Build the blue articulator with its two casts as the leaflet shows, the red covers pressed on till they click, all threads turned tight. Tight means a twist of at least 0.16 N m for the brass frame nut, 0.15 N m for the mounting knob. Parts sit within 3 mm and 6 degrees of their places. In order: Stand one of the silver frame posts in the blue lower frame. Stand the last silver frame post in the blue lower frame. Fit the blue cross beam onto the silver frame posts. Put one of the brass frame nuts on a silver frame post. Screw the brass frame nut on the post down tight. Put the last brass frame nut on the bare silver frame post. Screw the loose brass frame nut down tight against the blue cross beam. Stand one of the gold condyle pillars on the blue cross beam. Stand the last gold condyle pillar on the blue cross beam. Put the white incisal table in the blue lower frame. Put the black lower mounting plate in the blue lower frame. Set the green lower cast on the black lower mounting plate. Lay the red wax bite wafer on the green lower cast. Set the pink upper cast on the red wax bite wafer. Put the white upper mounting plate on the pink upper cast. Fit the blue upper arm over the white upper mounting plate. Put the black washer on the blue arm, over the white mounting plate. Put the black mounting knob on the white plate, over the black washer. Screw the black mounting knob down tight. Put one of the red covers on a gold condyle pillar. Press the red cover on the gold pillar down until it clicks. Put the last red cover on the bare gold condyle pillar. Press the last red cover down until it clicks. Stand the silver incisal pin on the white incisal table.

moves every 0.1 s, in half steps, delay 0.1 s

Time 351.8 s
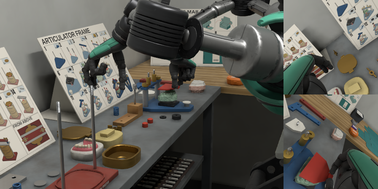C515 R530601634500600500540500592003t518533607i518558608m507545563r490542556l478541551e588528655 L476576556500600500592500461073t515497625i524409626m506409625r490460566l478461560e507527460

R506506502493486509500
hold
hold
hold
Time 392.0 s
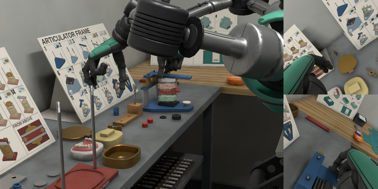C515 R518592640488599506541500591013t517527607i517566608m506545563r490543555l478542550e586527653 L476576556500600500592500461073t515497625i524409626m506409625r490460566l478461560e507526460

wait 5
Rt500507497 L500498498
Rt500503498i501495498 L493500483
Rt500499500i500500501 L485500467
R500500498i500501500 L478500448
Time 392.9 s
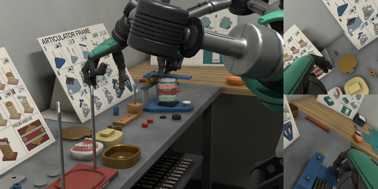C515 R518592641488599506541500591013t517527607i517566609m506545563r490543555l478542550e586527654 L475576554500600500592500461073t515497625i524409626m506409625r490460566l478461560e508527457

R500498498t500498500i500502500 L473500440
R501482492500496500500t500497500i500502499 L475500442
R499466484498488498500t499496500i499503500 L480500452
R497460466498472496500t499496500i499506499m500499505r500499502l500499501 L490498473
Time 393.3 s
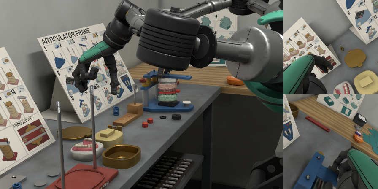C515 R518590639488599505540500592017t517524607i517568608m506545563r490543555l478542550e586526653 L470576542500600500592500461073t515497625i524409626m506409625r490460566l478461560e512531447

R497466446499456492500t500498500m500500506r500498506l501498505
R494486431499446490500i500503499m500500506r500498504l500498504 L500500500
R492508429499444490500m500500506r500498507l501498506e487490491
R492532431499446490500i500499500m500499505e483494491
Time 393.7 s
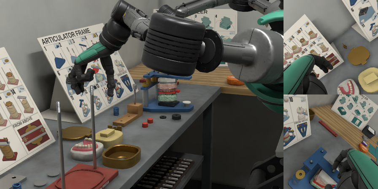C515 R517585628492600501509500600022t516521607i517573608m506544569r490541560l478540555e585523652 L469576540500600500592500461073t515497625i524409626m506409625r490460566l478461560e513531446

R493550437501450492500r500499505l501499504 L500498500e502492500
R496568448501458494500m500500502
R496576457501468494500
R499572468500476496500
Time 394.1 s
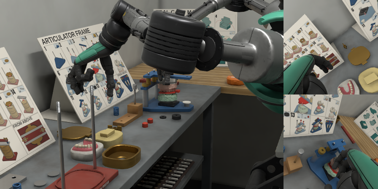C515 R517597615498600500475500597021t517521607i517572608m506544574r490540566l479539559e579526650 L469576540500600500592500461073t515497625i524409626m506409625r490460566l478461560e513530446

R498556476500482498500
R499530486500488500500
hold
hold
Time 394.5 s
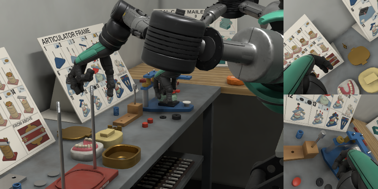C515 R516607611500600500464500593021t517521607i517572608m506544574r490540566l479539559e576529649 L469576540500600500592500461073t515497625i524409626m506409625r490460566l478461560e513530446

hold
R500500500
hold
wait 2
R502518502498504498500t500501499i500499499
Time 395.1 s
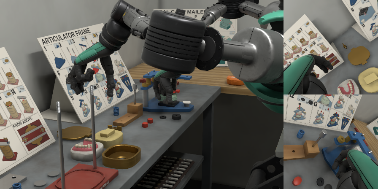C515 R516607611500600500464500593021t517521607i517572608m506544574r490540566l479539559e576529649 L469576540500600500592500461073t515497625i524409626m506409625r490460566l478461560e513530446

R504536502496504498500t500504499i500496499m500500499r500500499l500501499
R502542502t500501500i500499500m500499500r501500500l500501500e490516497
R500534502500502500500t500503499i500497499m500500499r500500499l500501499e488512495
R500530500t500500501i500501501m500500501r500500501l501500501e490512497
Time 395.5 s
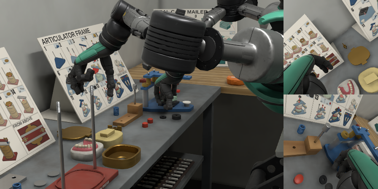C515 R516613612501600499466502594018t517524606i517570607m506543574r490540565l478539559e574532649 L469576540500600500592500461073t515497625i524409626m506409625r490460566l478461560e513530446

R502528498e492510497
R500524500
R500518500t500499500
R502512500
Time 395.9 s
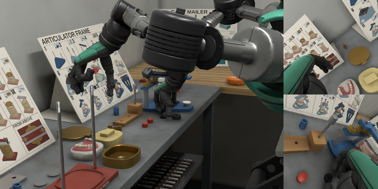C515 R517619612501600499467501594018t517524607i517571608m506544574r490540566l479539559e573534648 L469576540500600500592500461073t515497625i524409626m506409625r490460566l478461560e513530446

R500504500
hold
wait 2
Rt501505500i500495500
hold
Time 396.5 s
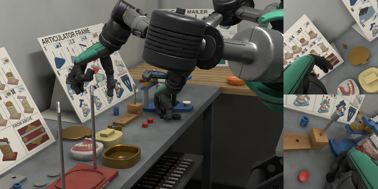C515 R517620611501600499467501594018t516523607i517571608m506544575r490540566l479539560e572535648 L469576540500600500592500461073t515497625i524409626m506409625r490460566l478461560e513530446

Ri501495500
Ri501495500
Rt500501500i501495500
Rt500501500i500495500
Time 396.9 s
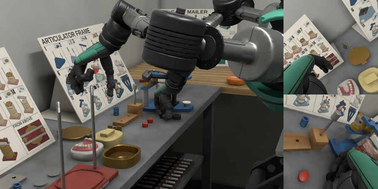C515 R517620611501600499467501594010t517528607i518564608m506544575r490540566l479539560e572535648 L469576540500600500592500461073t515497625i524409626m506409625r490460566l478461560e513530446

Rt500503500i500495500
Rt500504500i500495500
Rt500500499i500499499
Rt501502498i501497498m500500499r500500499l500500499
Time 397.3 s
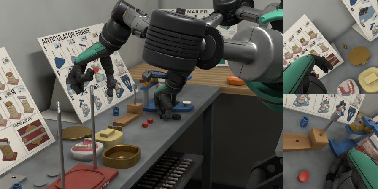C515 R517620611501600499467501594007t517530608i518560609m506544574r490540566l479539560e573535648 L469576540500600500592500461073t515497625i524409626m506409625r490460566l478461560e513530446

R500502500t501505497i501495497m500500497r500500497l500500497
R500502500t501507497i501494497
Rt500506497m500500497r500500497
Rm500500497r500500497l501501498
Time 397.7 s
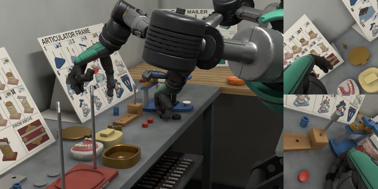C515 R517620611501600499467501594007t518530607i518561608m506544572r490540564l479539557e572535648 L469576540500600500592500461073t515497625i524409626m506409625r490460566l478461560e513530446

Rm500500497l501501498
Rm500500497r500500497l501501498
Rm500500497r500500497l500500498
hold
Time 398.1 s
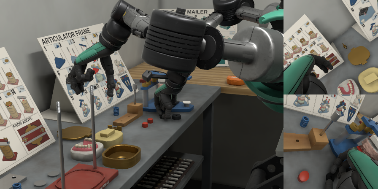C515 R517620611501600499467501594007t518530607i518561608m506544568r490540561l479540555e572535648 L469576540500600500592500461073t515497625i524409626m506409625r490460566l478461560e513530446

Rm500500497r500501497l500500498
hold
Rm500500497l500501498
hold
Rm500501498r500501499
